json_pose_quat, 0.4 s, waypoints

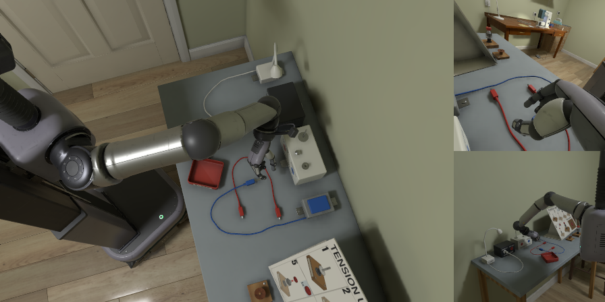R 421 -432 78, -1 -57 -82, -100 3 0, 14, tips 13 20 104, 13 58 105, 5 36 62, -8 34 55. Base. Camera 166 -579 1154, 19 25 -95, 71 -70 -4
{"arm": {"position": [0.421, -0.432, 0.078], "rotation": [0.214, 0.666, -0.683, 0.210], "gripper": 0.014, "thumb": [0.013, 0.020, 0.104], "index": [0.013, 0.058, 0.105], "middle": [0.005, 0.036, 0.062], "ring": [-0.008, 0.034, 0.055]}, "base": [0.000, 0.000, 0.000]}

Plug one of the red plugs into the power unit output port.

{"arm": {"position": [0.376, -0.509, 0.039], "rotation": [0.243, 0.556, -0.775, 0.176], "index": [0.013, 0.059, 0.105], "middle": [0.005, 0.037, 0.061]}}
